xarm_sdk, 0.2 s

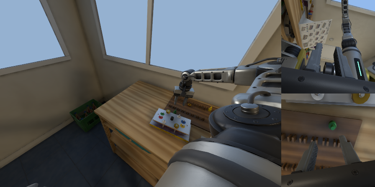R 286 -578 885, 0 0 -100, 82 57 0, 44. L 302 102 1001, -32 -95 0, -1 0 100, 25. Base. Camera 105 -58 1320, 60 -54 -59, -67 -75 0
right.set_servo_cartesian([285.7, -578.4, 885.5, -179.8, 0.0, 124.7])
right.set_gripper_position(343)
left.set_servo_cartesian([302.0, 102.0, 1001.1, 90.0, -0.4, -18.4])
left.set_gripper_position(191)
base.move(0.0, 0.0, 0.0)

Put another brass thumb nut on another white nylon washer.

right.set_servo_cartesian([280.6, -602.1, 879.4, -179.8, 0.0, 151.2])
left.set_servo_cartesian([301.9, 101.8, 1001.2, 90.0, -0.4, -18.4])
base.move(-0.1, 0.0, 0.0)
